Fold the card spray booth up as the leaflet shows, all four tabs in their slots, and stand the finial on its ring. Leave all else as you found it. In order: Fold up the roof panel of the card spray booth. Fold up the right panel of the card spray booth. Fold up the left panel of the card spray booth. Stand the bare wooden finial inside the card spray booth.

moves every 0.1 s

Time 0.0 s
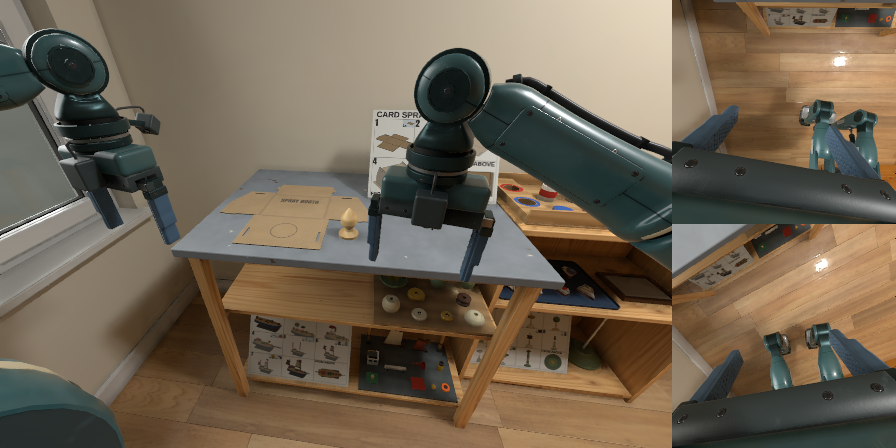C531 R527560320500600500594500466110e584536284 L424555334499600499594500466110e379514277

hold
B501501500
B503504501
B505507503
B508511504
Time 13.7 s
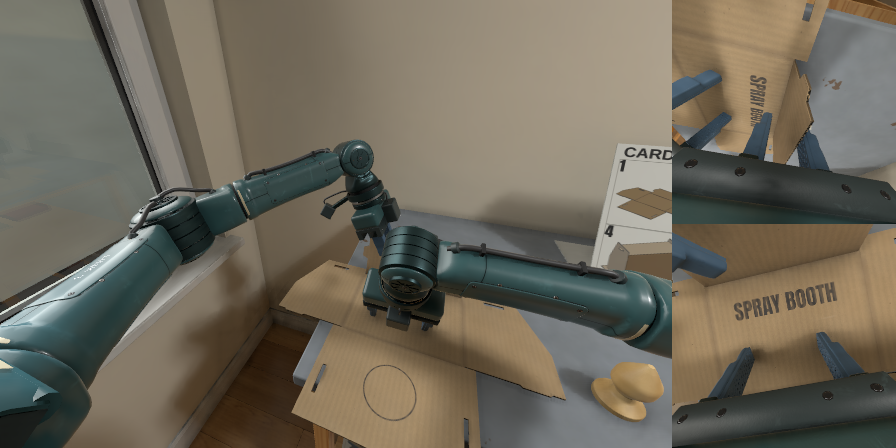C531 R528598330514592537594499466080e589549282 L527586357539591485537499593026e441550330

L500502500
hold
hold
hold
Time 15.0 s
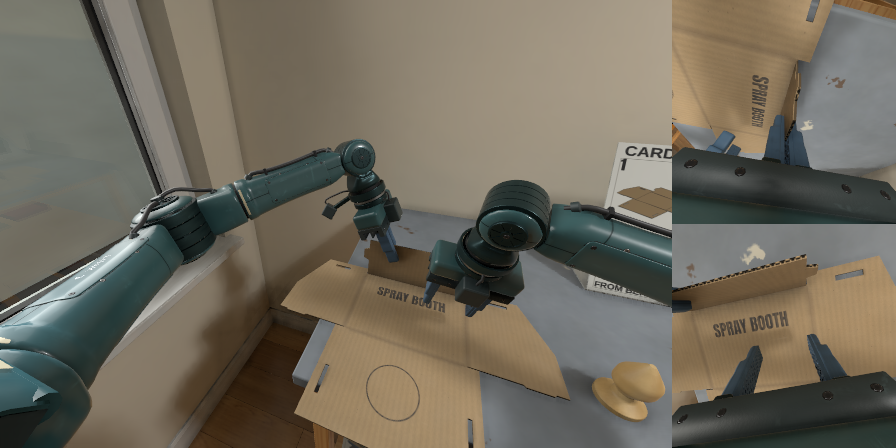C531 R550587328497596527594512469058e609546267 L528586355540590484536500593002e442550330

R551489499492498513500 L504493498
R551491497492497513500e523500470 L504489499501499500500
R550494494492497513500 L503487499
R548500489492498512500 L502488499500499500500
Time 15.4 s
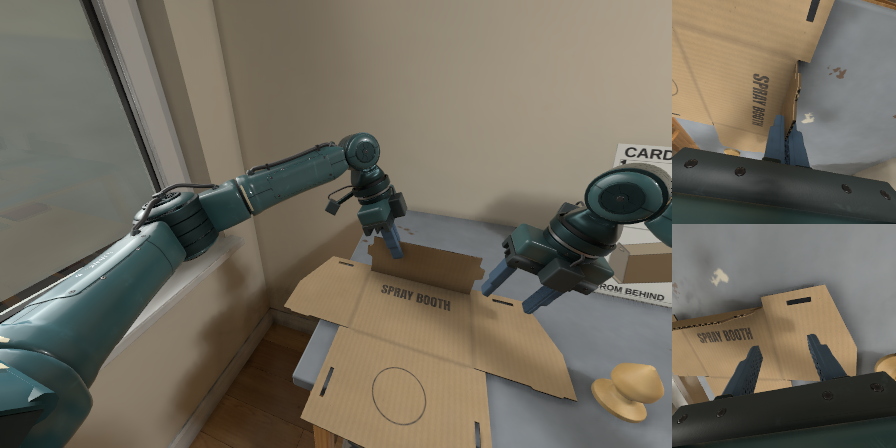C531 R572584326476596515591527470058e619548254 L530582355540590485536500593002e443548330

R543509485492498512500 L502491499
R527524488492498513500 L501494500
R509534494492498513500 L501498500
R493521501495498507500
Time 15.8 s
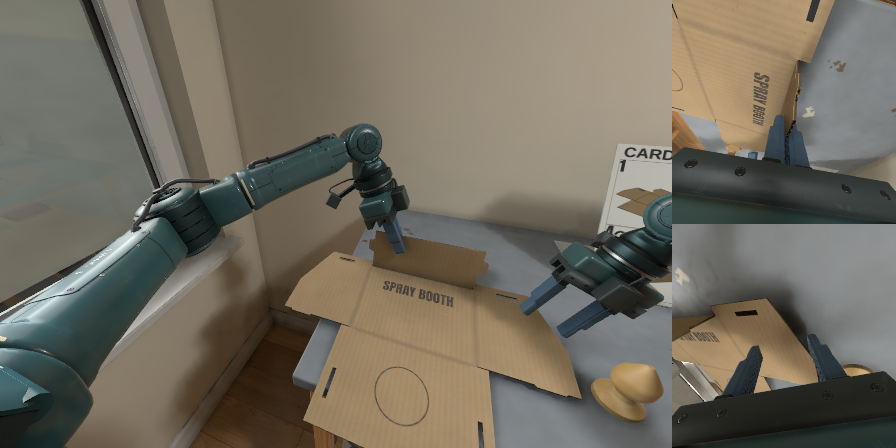C531 R584593321457590502585541468058e622554248 L530579354540590484535501594002e444547330

R484502506498499502500 L500501500
R484490505497498501500 L499506500
R488485504494497502500 L502511500
R487482505492496503500 L504514499
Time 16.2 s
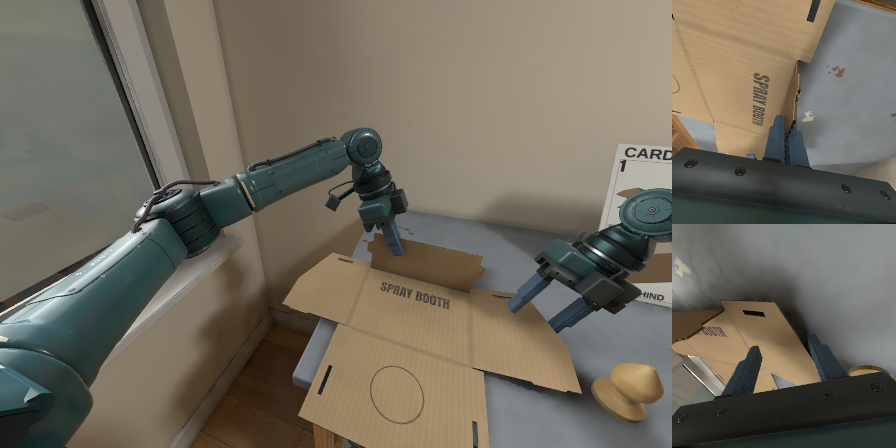C531 R580592323455589497585542469059e619554254 L530581355538591485535501594002e444548330

R483480506491495504483 L503514499
R482482506489495502500 L502512499
R482485506488496498477e477483530 L502509499
R481487506488497494500e475478529 L502506500
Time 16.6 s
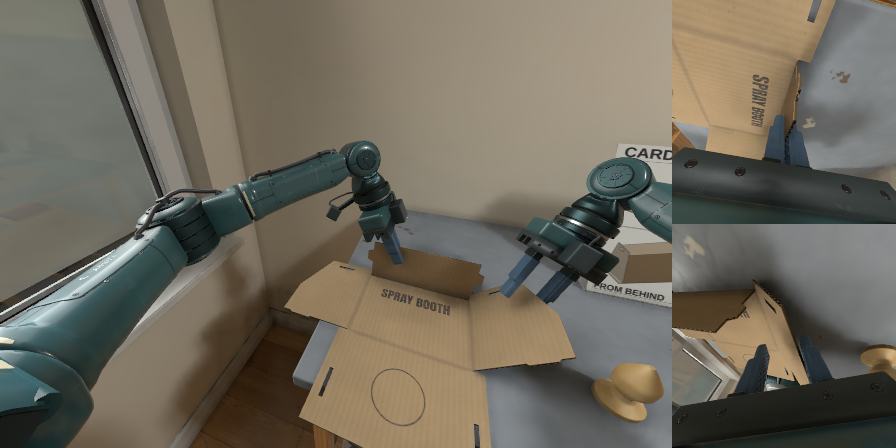C531 R573583325454586477587538468035e610548265 L530586354540590484536501593002e443551330

R480488507488497491485e471478529
R479495507490498488500e470478524
R480501508494500485492e473480520
R482506507495501486500e475484516
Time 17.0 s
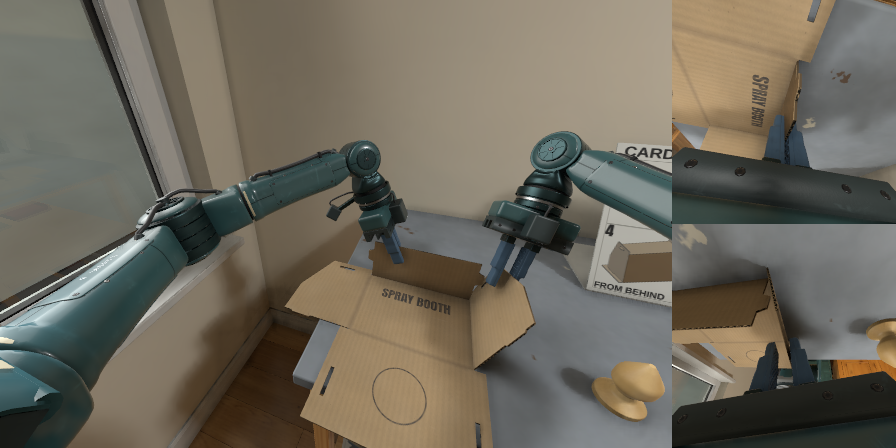C531 R565579329469588464592518466014e598538276 L530586355540590484536501593002e443550330

R485505505496500488500e477487514
R488504504497500490500e479491512
R490503504497500492500
R494502503499500495500
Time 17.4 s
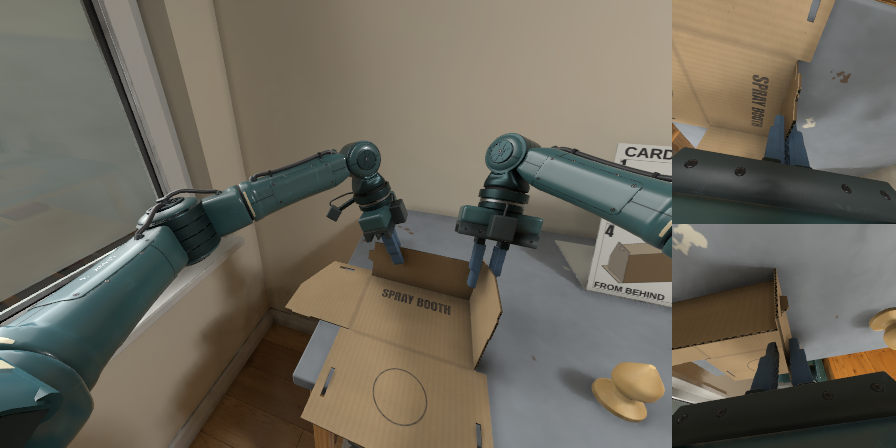C531 R559581330484589458594501465015e589534281 L530586355540590484536501593002e443550330

hold
hold
R497501501500500501485
hold
